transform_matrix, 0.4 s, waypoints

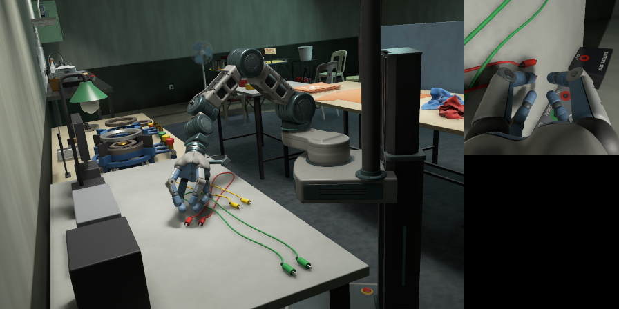R 444 384 54, -3 77 -63, 69 47 55, 37, tips 0 -28 157, 28 0 157, 0 28 157, -28 0 157. Base. Camera 61 1387 502, 23 -93 -29, -97 -21 -10
matrix: -0.722 0.691 -0.026 0.444 0.423 0.471 0.774 0.384 0.547 0.548 -0.633 0.054; gripper: 0.037; thumb: 0.000 -0.028 0.157; index: 0.028 0.000 0.157; middle: 0.000 0.028 0.157; ring: -0.028 0.000 0.157
base: 0.000 0.000 0.000

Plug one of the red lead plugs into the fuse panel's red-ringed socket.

matrix: -0.721 0.693 -0.023 0.442 0.417 0.461 0.783 0.396 0.553 0.555 -0.621 0.028; gripper: 0.029; thumb: 0.000 -0.024 0.157; index: 0.024 0.000 0.157; middle: 0.000 0.024 0.157; ring: -0.024 0.000 0.157
